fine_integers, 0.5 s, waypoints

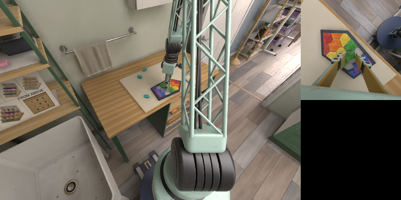R 544 -388 71, 0 0 -100, -54 84 0, 41. Base. Camera 41 164 784, 50 -38 -77, -60 -80 0
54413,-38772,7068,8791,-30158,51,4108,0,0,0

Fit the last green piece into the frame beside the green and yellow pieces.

54396,-38932,5991,8796,-30157,51,2771,2,4,-2
